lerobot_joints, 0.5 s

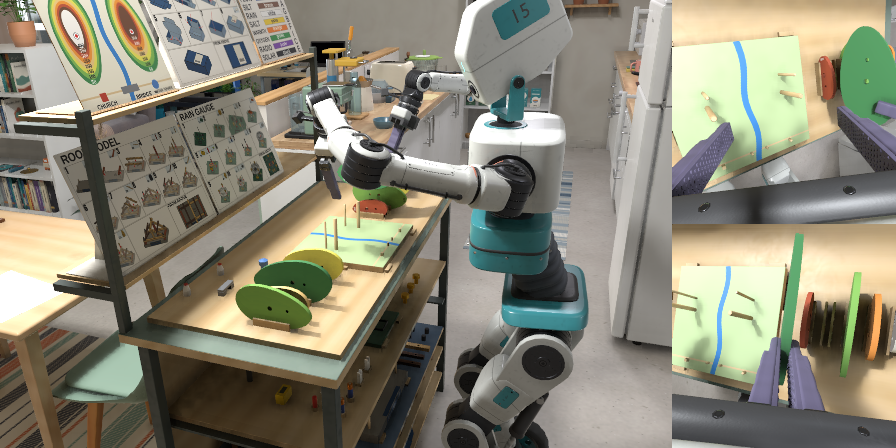R joints 135 70 -112 122 111 -74 58, 422 -229 1057, 31 31 -90, -7 -94 -35, 9. L joints 107 29 -85 84 -59 80 -125, 483 10 1086, -3 -50 -87, -5 -86 50, 128. Torso joints 326. Base. Camera 8 1482 1574, 30 -88 -38, -95 -31 -4
{"right_j1.pos": 134.9, "right_j2.pos": 70.0, "right_j3.pos": -112.2, "right_j4.pos": 122.0, "right_j5.pos": 110.6, "right_j6.pos": -73.8, "right_j7.pos": 58.1, "right_grip.pos": 7, "left_j1.pos": 106.8, "left_j2.pos": 28.8, "left_j3.pos": -85.3, "left_j4.pos": 84.1, "left_j5.pos": -59.0, "left_j6.pos": 79.6, "left_j7.pos": -125.5, "left_grip.pos": 100, "t1.pos": 326.0, "forward.pos": 0.0, "left.pos": 0.0, "turn_left.pos": 0.0}

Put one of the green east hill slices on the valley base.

{"right_j1.pos": 127.8, "right_j2.pos": 68.6, "right_j3.pos": -111.7, "right_j4.pos": 126.6, "right_j5.pos": 114.7, "right_j6.pos": -49.1, "right_j7.pos": 63.9, "right_grip.pos": 0, "left_j1.pos": 106.8, "left_j2.pos": 28.8, "left_j3.pos": -85.3, "left_j4.pos": 84.1, "left_j5.pos": -59.0, "left_j6.pos": 79.5, "left_j7.pos": -125.5, "left_grip.pos": 100, "t1.pos": 326.3, "forward.pos": 0.1, "left.pos": -0.1, "turn_left.pos": 0.0}
